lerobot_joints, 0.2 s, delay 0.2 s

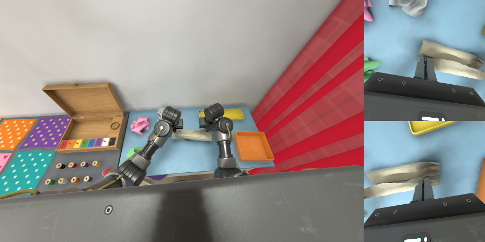R joints 11 -8 3 102 -28 -109 27, 482 -192 111, 10 0 -100, -5 -100 0, 2. L joints 20 -7 -38 89 6 -101 30, 495 12 113, 17 0 -99, -5 -100 0, 4. Torso joints 866. Base. Head -5 57. Camera 120 -6 788, 54 -5 -84, -9 -100 0
{"right_j1.pos": 10.8, "right_j2.pos": -8.3, "right_j3.pos": 3.1, "right_j4.pos": 101.7, "right_j5.pos": -28.2, "right_j6.pos": -108.7, "right_j7.pos": 27.5, "right_grip.pos": 2, "left_j1.pos": 19.8, "left_j2.pos": -6.6, "left_j3.pos": -37.5, "left_j4.pos": 89.0, "left_j5.pos": 5.7, "left_j6.pos": -100.9, "left_j7.pos": 29.7, "left_grip.pos": 3, "t1.pos": 865.9, "forward.pos": 0.0, "left.pos": 0.0, "turn_left.pos": 0.0, "pan.pos": -4.9, "tilt.pos": 57.0}

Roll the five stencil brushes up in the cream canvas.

{"right_j1.pos": 16.2, "right_j2.pos": -6.4, "right_j3.pos": 2.2, "right_j4.pos": 93.4, "right_j5.pos": -27.1, "right_j6.pos": -105.4, "right_j7.pos": 29.0, "right_grip.pos": 0, "left_j1.pos": 23.0, "left_j2.pos": -6.7, "left_j3.pos": -37.8, "left_j4.pos": 82.7, "left_j5.pos": 5.2, "left_j6.pos": -93.9, "left_j7.pos": 29.4, "left_grip.pos": 5, "t1.pos": 865.9, "forward.pos": 0.0, "left.pos": 0.0, "turn_left.pos": 0.0, "pan.pos": -4.8, "tilt.pos": 57.0}
